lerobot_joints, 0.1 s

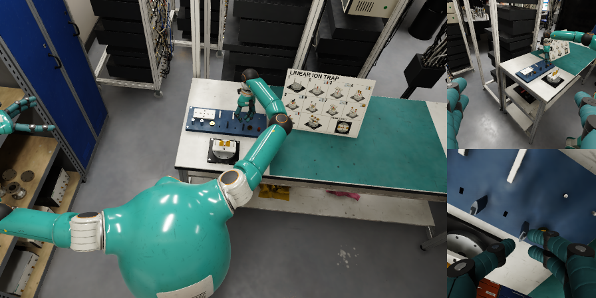R joints 76 75 -65 66 -79 98 -91, 479 -467 90, -21 9 -97, 13 -98 -12, 14, tips 0 -16 146, 12 15 147, -12 15 147. L joints 50 70 23 93 -57 93 -113, 419 318 450, 35 -87 -34, -92 -38 2, 126, tips 0 75 145, 12 -74 147, -12 -74 147. Torso joints 477. Base. Camera -393 -2 1272, 51 -22 -83, -32 -95 5
{"right_j1.pos": 76.0, "right_j2.pos": 75.3, "right_j3.pos": -65.4, "right_j4.pos": 65.6, "right_j5.pos": -79.4, "right_j6.pos": 97.9, "right_j7.pos": -90.8, "right_grip.pos": 11, "right_thumb_x.pos": 0.0, "right_thumb_y.pos": -16.3, "right_thumb_z.pos": 145.6, "right_index_x.pos": 11.5, "right_index_y.pos": 15.1, "right_index_z.pos": 146.7, "right_middle_x.pos": -11.5, "right_middle_y.pos": 15.4, "right_middle_z.pos": 146.9, "left_j1.pos": 49.6, "left_j2.pos": 70.5, "left_j3.pos": 23.5, "left_j4.pos": 93.4, "left_j5.pos": -56.7, "left_j6.pos": 92.7, "left_j7.pos": -112.9, "left_grip.pos": 100, "left_thumb_x.pos": 0.0, "left_thumb_y.pos": 75.1, "left_thumb_z.pos": 145.4, "left_index_x.pos": 11.5, "left_index_y.pos": -74.1, "left_index_z.pos": 146.5, "left_middle_x.pos": -11.5, "left_middle_y.pos": -74.1, "left_middle_z.pos": 146.5, "t1.pos": 476.5, "forward.pos": 0.0, "left.pos": 0.0, "turn_left.pos": 0.0}

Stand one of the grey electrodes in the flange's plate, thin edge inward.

{"right_j1.pos": 75.4, "right_j2.pos": 74.9, "right_j3.pos": -65.6, "right_j4.pos": 65.2, "right_j5.pos": -79.5, "right_j6.pos": 97.2, "right_j7.pos": -90.7, "right_grip.pos": 12, "right_thumb_x.pos": 0.0, "right_thumb_y.pos": -16.1, "right_thumb_z.pos": 145.6, "right_index_x.pos": 11.5, "right_index_y.pos": 15.2, "right_index_z.pos": 146.6, "right_middle_x.pos": -11.5, "right_middle_y.pos": 15.5, "right_middle_z.pos": 146.9, "left_j1.pos": 49.6, "left_j2.pos": 70.4, "left_j3.pos": 23.5, "left_j4.pos": 93.4, "left_j5.pos": -56.6, "left_j6.pos": 92.7, "left_j7.pos": -113.0, "left_grip.pos": 100, "left_thumb_x.pos": 0.0, "left_thumb_y.pos": 75.2, "left_thumb_z.pos": 145.4, "left_index_x.pos": 11.5, "left_index_y.pos": -74.1, "left_index_z.pos": 146.5, "left_middle_x.pos": -11.5, "left_middle_y.pos": -74.1, "left_middle_z.pos": 146.5, "t1.pos": 476.6, "forward.pos": -0.1, "left.pos": -0.1, "turn_left.pos": 0.0}
